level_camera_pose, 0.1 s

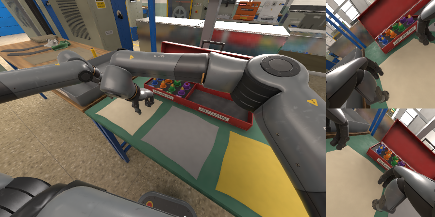R -91 365 361, 0 100 -1, 52 0 85, 46, tips 17 16 123, 26 78 125, 6 78 124, -13 40 67. L -252 360 465, 0 100 -1, -52 -1 -86, 45, tips 17 -16 123, 26 -78 124, 6 -78 125, -13 -40 66. Base. Head 14 46. Camera 418, 0 72 70, 100 0 0
R477591340500600499552500585046t500500500i500500500m500500500r500500500 L437590366500600499448499414045t500500500i500500500m500500500r500500500 B500500500 E500500

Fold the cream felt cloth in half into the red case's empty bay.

R477595341500600499552500585046r500500499 L437594366500600500448500414046r500501500
